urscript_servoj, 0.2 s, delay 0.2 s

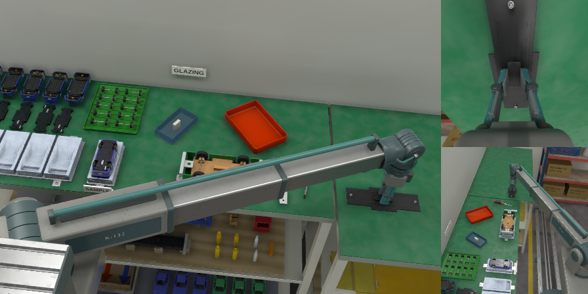R joints 64 88 272 272 0 -88 26, 494 -898 21, 0 0 -100, 100 1 0, 21. Torso joints 599. Base. Camera -562 -425 1337, 67 2 -74, 9 -99 5
servoj([1.1118, 1.5303, 0.272, 0.272, 0.0009, -1.5345, 0.4536])
rq_move(198)
set_torso([0.599])
set_base([0.000, 0.000, 0.0000])

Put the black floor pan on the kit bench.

servoj([1.1118, 1.5295, 0.272, 0.272, 0.0011, -1.5337, 0.4538])
rq_move(142)
